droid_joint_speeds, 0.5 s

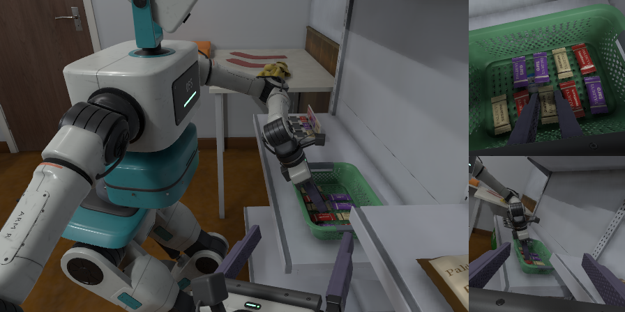R joints -18 65 28 94 -29 81 -96, 399 -338 250, 30 95 -7, 92 -27 27, 128. L joints 70 21 -89 110 -141 93 95, 489 54 23, 51 7 -86, 14 -99 0, 27. Torso joints 206. Base. Camera 364 -694 589, -14 86 -50, 99 16 -1

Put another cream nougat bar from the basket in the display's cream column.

[0.00, 0.00, 0.00, 0.00, 0.00, 0.00, 0.00, 0.00, 0.14, 0.14, 0.14, 0.19, 0.21, 0.25, 0.14, 0.83, 0.001, 0.000, 0.000, 0.000]
